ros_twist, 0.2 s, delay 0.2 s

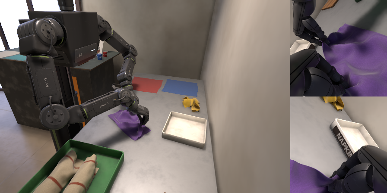R 432 -37 848, 3 2 -100, 90 43 4, 0, tips 13 33 106, 19 42 105, 5 42 107, -11 39 102, -23 40 92. L 330 61 840, 2 -2 -100, -73 68 -3, 0, tips 9 -37 104, 18 -39 104, 4 -42 106, -11 -38 102, -23 -40 92. Base. Camera 613 -721 1383, -21 85 -48, 97 26 3

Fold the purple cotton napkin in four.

right_twist: {linear: {x: -0.013, y: -0.035, z: 0.064}, angular: {x: 0.03, y: -0.14, z: -0.09}}
right_gripper: {position: 0.000}
right_thumb: {thumb_x: 0.000, thumb_y: 0.000, thumb_z: 0.000}
right_index: {index_x: 0.000, index_y: 0.000, index_z: 0.000}
right_middle: {middle_x: 0.000, middle_y: 0.000, middle_z: 0.000}
right_ring: {ring_x: 0.000, ring_y: 0.000, ring_z: 0.000}
right_little: {little_x: 0.000, little_y: 0.000, little_z: 0.000}
left_twist: {linear: {x: -0.018, y: -0.005, z: 0.076}, angular: {x: -0.07, y: -0.08, z: -0.18}}
left_gripper: {position: 0.000}
left_thumb: {thumb_x: 0.000, thumb_y: 0.000, thumb_z: 0.000}
left_index: {index_x: 0.000, index_y: 0.000, index_z: 0.000}
left_middle: {middle_x: 0.000, middle_y: 0.000, middle_z: 0.000}
left_ring: {ring_x: 0.000, ring_y: 0.000, ring_z: 0.000}
left_little: {little_x: 0.000, little_y: 0.000, little_z: 0.000}
cmd_vel: {linear: {x: 0.000, y: 0.000}, angular: {z: 0.00}}
